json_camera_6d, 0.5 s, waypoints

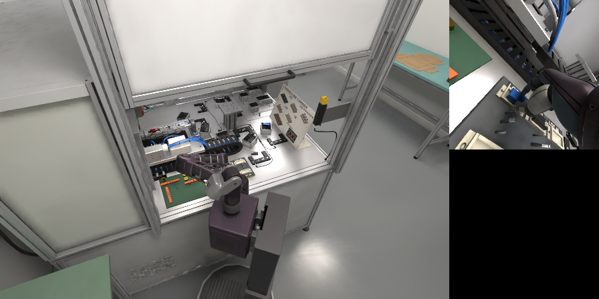R -51 109 1623, 6 66 75, -38 -68 63, 6, tips 14 28 104, 13 55 105, 6 38 53, -9 36 47, -18 35 43. Base. Camera 1252, 0 -72 -69
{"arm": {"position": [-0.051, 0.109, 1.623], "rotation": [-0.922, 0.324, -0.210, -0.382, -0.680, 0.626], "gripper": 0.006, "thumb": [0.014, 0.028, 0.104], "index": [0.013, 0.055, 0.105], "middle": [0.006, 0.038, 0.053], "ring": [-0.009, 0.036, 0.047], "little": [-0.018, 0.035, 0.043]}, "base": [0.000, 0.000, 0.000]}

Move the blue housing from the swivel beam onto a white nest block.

{"arm": {"position": [-0.052, 0.115, 1.627], "rotation": [-0.926, 0.281, -0.253, -0.378, -0.681, 0.627], "gripper": 0.000, "thumb": [0.014, 0.042, 0.100], "index": [0.015, 0.039, 0.100], "middle": [0.006, 0.038, 0.053], "ring": [-0.009, 0.035, 0.047], "little": [-0.018, 0.035, 0.043]}, "base": [0.000, 0.000, 0.000]}
